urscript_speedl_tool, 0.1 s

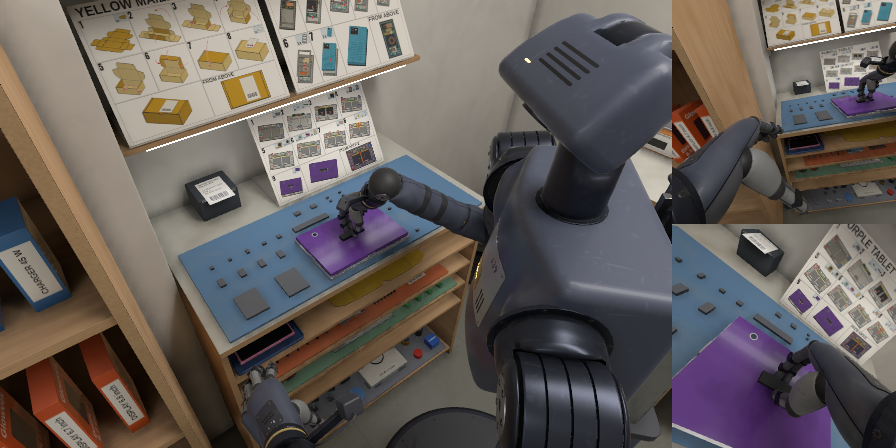R 13 771 859, -2 100 -4, -56 2 83, 14, tips 15 30 124, 24 59 125, 6 60 125, -10 43 56, -22 42 51. L -93 673 354, 16 83 53, 71 27 -64, 96, tips 15 12 123, 21 -106 124, 4 -106 125, -13 -107 122, -28 -104 102. Camera 817, -2 66 75, 100 4 0

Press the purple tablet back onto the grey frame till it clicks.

speedl(in_tool([0.001, 0.000, -0.021, 0.00, 0.00, 0.00]), a=5) # right
rq_move(211) # right
set_thumb([-0.001, -0.013, 0.000]) # right
set_index([0.000, 0.012, -0.002]) # right
set_middle([0.001, 0.012, 0.000]) # right
set_ring([0.000, 0.000, 0.000]) # right
set_little([0.000, 0.000, 0.000]) # right
speedl(in_tool([0.000, 0.000, 0.000, 0.00, 0.00, 0.00]), a=5) # left
rq_move(0) # left
set_thumb([0.000, 0.000, 0.000]) # left
set_index([0.000, 0.000, 0.000]) # left
set_middle([0.000, 0.000, 0.000]) # left
set_ring([0.000, 0.000, 0.000]) # left
set_little([0.000, 0.000, 0.000]) # left
